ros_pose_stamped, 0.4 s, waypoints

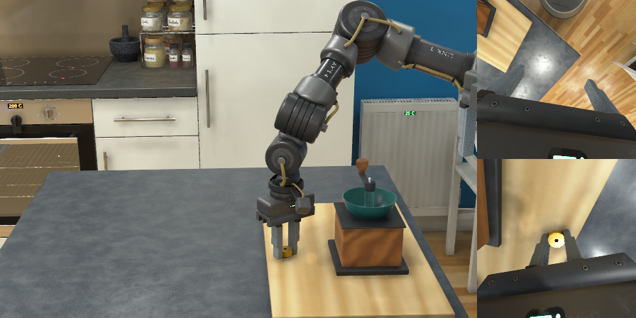R 546 -427 936, 1 -1 -100, 99 12 0, 26. L 457 26 1259, 0 0 -100, 0 100 0, 110. Camera 1205 770 1623, -40 -85 -34, -90 43 -2
right_pose: {position: {x: 0.5457, y: -0.4266, z: 0.9360}, orientation: {x: 0.664, y: 0.748, z: 0.000, w: 0.004}}
right_gripper: {position: 0.0259}
left_pose: {position: {x: 0.4568, y: 0.0259, z: 1.2590}, orientation: {x: 0.000, y: 1.000, z: 0.000, w: 0.000}}
left_gripper: {position: 0.1100}

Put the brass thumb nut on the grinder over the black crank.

right_pose: {position: {x: 0.5024, y: -0.4000, z: 1.0693}, orientation: {x: 0.520, y: 0.854, z: 0.001, w: 0.004}}
right_gripper: {position: 0.0000}
left_pose: {position: {x: 0.4567, y: 0.0261, z: 1.2590}, orientation: {x: 0.000, y: 1.000, z: 0.000, w: 0.000}}
